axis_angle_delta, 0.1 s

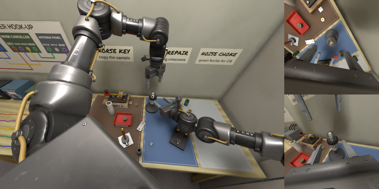R 507 230 161, 39 88 -26, 92 -40 0, 64. L 539 306 243, 0 0 -100, 97 -25 0, 90. Base. Head 39 44. Camera 114 52 619, 56 46 -69, 63 -77 0

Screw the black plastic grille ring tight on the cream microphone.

done
